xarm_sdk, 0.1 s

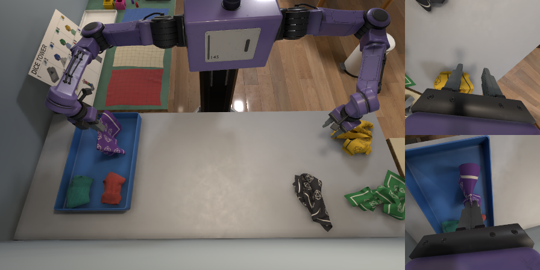R 341 -549 977, 1 16 -99, 7 99 16, 4. L 408 415 933, 0 0 -100, -92 -38 0, 45. Base. Camera 766 -151 1757, -42 2 -91, 8 100 -1
right.set_servo_cartesian([340.8, -548.8, 977.2, 171.1, -0.3, 176.1])
right.set_gripper_position(32)
left.set_servo_cartesian([408.0, 415.0, 932.5, -179.9, -0.3, -67.5])
left.set_gripper_position(406)
base.move(0.0, 0.0, 0.0)

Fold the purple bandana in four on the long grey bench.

right.set_servo_cartesian([338.9, -580.2, 941.9, 167.8, 0.2, 176.1])
right.set_gripper_position(52)
left.set_servo_cartesian([407.7, 415.0, 932.3, -179.9, -0.2, -67.5])
